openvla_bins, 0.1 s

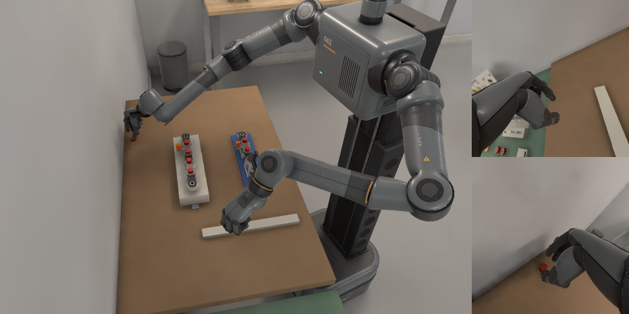R -412 -102 1513, -20 79 58, -57 -57 59, 30, tips 16 23 123, 26 70 125, 6 70 124, -13 40 67. L 5 190 1041, 1 73 69, 82 -41 41, 13, tips 16 -26 123, 25 -67 125, 6 -44 75, -13 -40 66. Base. Camera 1012, -2 -72 -69

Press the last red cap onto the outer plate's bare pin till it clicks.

128 128 128 128 128 128 80 128 128 128 128 128 128 128 128 128 128 128 128 128 128 128 128 128 128 36 128 128 128 128 128 128 128 128 128 128 128 128 128 128 128
